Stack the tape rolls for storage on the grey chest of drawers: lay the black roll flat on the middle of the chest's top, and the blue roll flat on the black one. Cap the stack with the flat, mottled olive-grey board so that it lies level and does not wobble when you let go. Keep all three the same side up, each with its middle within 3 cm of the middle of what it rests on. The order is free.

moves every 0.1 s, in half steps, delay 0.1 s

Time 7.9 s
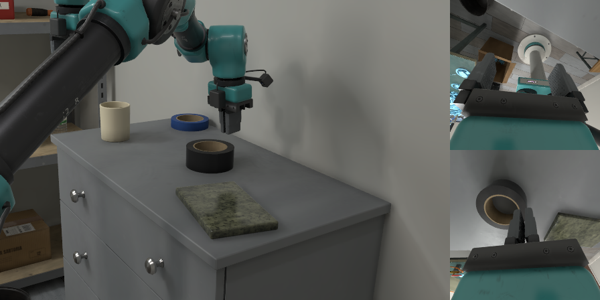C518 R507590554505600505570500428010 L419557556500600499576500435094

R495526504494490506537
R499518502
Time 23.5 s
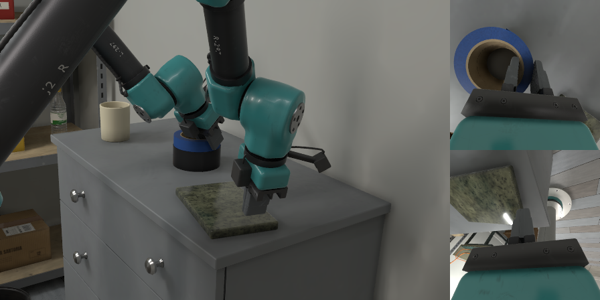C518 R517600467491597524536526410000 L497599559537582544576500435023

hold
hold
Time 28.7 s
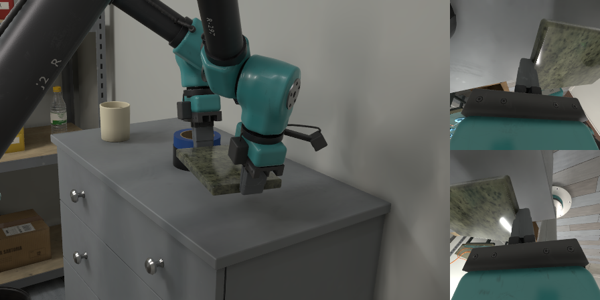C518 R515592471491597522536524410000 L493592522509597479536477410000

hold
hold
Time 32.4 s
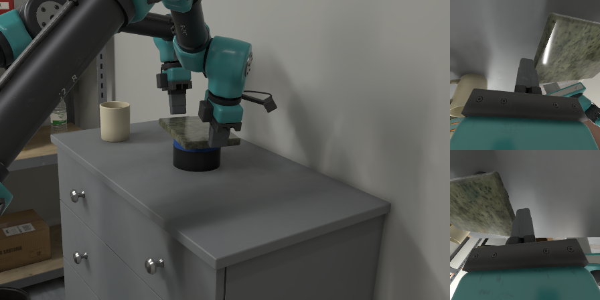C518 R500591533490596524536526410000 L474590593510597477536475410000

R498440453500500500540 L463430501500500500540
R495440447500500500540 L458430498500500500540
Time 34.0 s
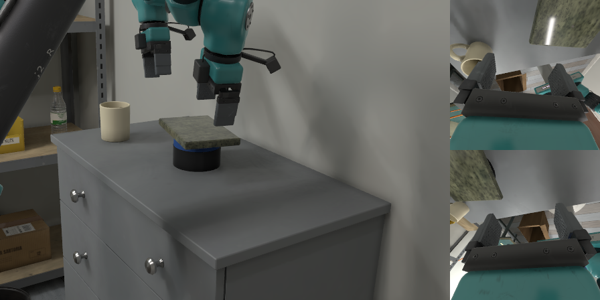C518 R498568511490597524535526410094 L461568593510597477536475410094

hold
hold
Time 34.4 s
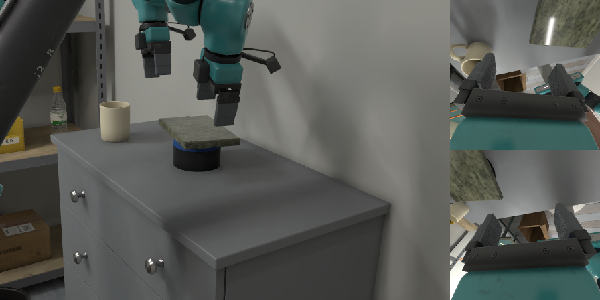C518 R498568511490597524535526410094 L461568593510597477536475410094

hold
hold
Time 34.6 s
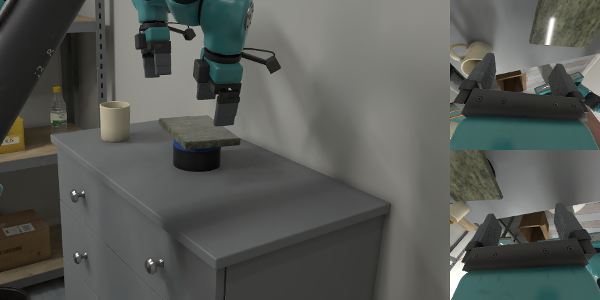C518 R498568511490597524535526410094 L461568593510597477536475410094

done
